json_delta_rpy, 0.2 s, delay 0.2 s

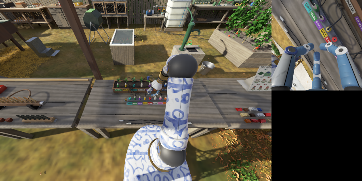R 497 17 184, -10 36 -93, 38 -85 -37, 17, tips 0 -17 147, 14 9 146, -14 8 147. Base. Head 0 51. Camera 16 151 825, 63 0 -78, 0 -100 0

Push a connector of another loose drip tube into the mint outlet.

{"arm": {"position": {"x": -35.3, "y": 40.1, "z": -5.1}, "rotation": {"roll": 4.8, "pitch": 1.5, "yaw": -5.0}}}
